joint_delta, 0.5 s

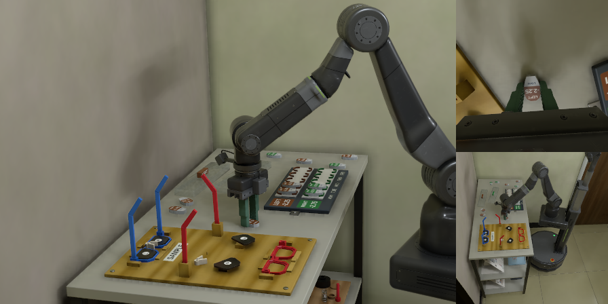R joints -38 37 87 0 55 43, 487 249 14, 0 0 -100, -9 -100 0, 27. Torso joints 453. Base. Camera -450 1749 720, 53 -80 -29, -84 -54 -4

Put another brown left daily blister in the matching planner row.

R522469500500532586496 B500500500
